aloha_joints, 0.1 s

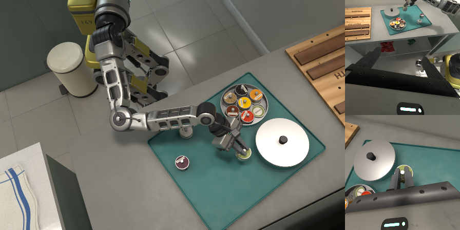R joints 23 68 -10 88 -136 63 34, 526 -583 110, 63 -36 -69, -49 -87 0, 11. L joints 67 54 -19 113 -63 90 -23, 377 163 347, 18 -80 -58, -98 -12 -13, 110. Torso joints 361. Camera 374 -933 1142, -9 43 -90, 100 2 -9
[1.161, 0.946, -0.340, 1.980, -1.105, 1.565, -0.406, 1.00, 0.401, 1.190, -0.174, 1.528, -2.370, 1.101, 0.594, 0.10, 0.361]

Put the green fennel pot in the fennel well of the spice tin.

[1.161, 0.945, -0.340, 1.980, -1.105, 1.565, -0.405, 1.00, 0.507, 1.146, -0.225, 1.589, -2.370, 1.175, 0.563, 0.00, 0.361]
